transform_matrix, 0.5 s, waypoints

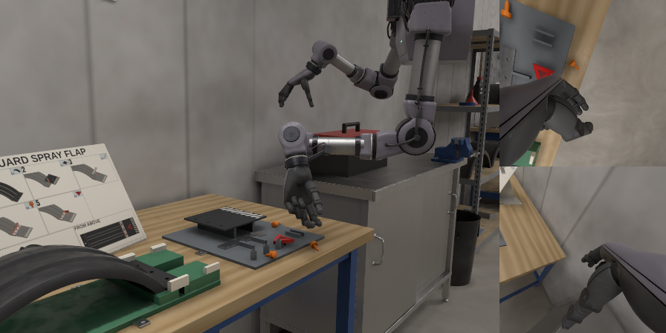R 427 -294 360, 0 0 -100, 100 0 0, 96, tips 15 -12 123, 26 105 124, 5 106 125, -16 106 122, -40 102 103. L 285 388 109, -44 78 -44, -21 38 90, 23, tips 15 -28 124, 22 -66 126, 5 -66 125, -11 -40 66, -27 -38 60. Base. Camera 208 1453 409, 22 -96 -17, -97 -23 0
right matrix: 0.000 1.000 0.001 0.427 1.000 0.000 0.004 -0.294 0.004 0.001 -1.000 0.360; gripper: 0.096; thumb: 0.015 -0.012 0.123; index: 0.026 0.105 0.124; middle: 0.005 0.106 0.125; ring: -0.016 0.106 0.122; little: -0.040 0.102 0.103
left matrix: -0.871 -0.212 -0.443 0.285 -0.491 0.381 0.784 0.388 0.002 0.900 -0.436 0.109; gripper: 0.023; thumb: 0.015 -0.028 0.124; index: 0.022 -0.066 0.126; middle: 0.005 -0.066 0.125; ring: -0.011 -0.040 0.066; little: -0.027 -0.038 0.060
base: 0.000 0.000 0.000

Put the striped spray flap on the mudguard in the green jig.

right matrix: 0.000 1.000 0.000 0.428 1.000 0.000 -0.001 -0.294 -0.001 0.000 -1.000 0.359
left matrix: -0.871 -0.215 -0.441 0.285 -0.491 0.382 0.783 0.388 0.001 0.899 -0.438 0.109; gripper: 0.024; middle: 0.005 -0.066 0.124; little: -0.027 -0.037 0.060
base: -0.007 0.045 -0.321
